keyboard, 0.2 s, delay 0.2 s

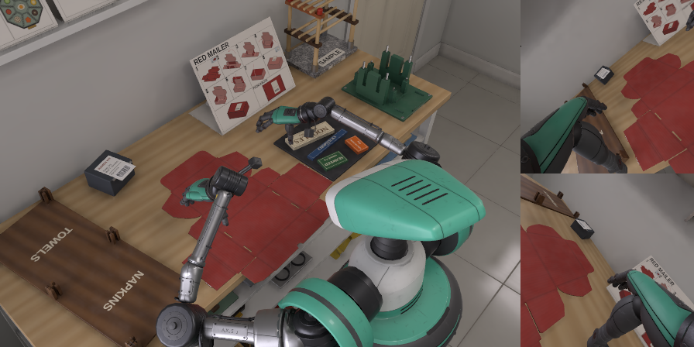R 51 1194 1351, -25 95 19, -93 -29 23, 96, tips 15 -12 123, 21 106 124, 4 106 125, -13 107 122, -28 104 102. L -131 1064 911, 0 100 0, 72 0 -69, 96, tips 15 12 123, 21 -106 124, 4 -106 125, -13 -107 122, -28 -104 102. Base. Camera 1330, 0 71 70, 100 0 0

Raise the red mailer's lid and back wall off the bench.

R> f1 s1 k1
